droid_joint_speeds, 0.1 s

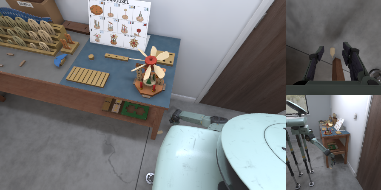R joints 40 56 -133 76 -124 47 125, 600 44 196, 0 0 -100, -88 -47 0, 56. Torso joints 507. Base. Camera 81 222 1541, 50 11 -86, 23 -97 0

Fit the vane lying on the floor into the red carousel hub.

[-0.02, -0.03, 0.00, -0.07, 0.01, -0.03, -0.02, 0.54, -0.082, 0.000, 0.000, 0.00]
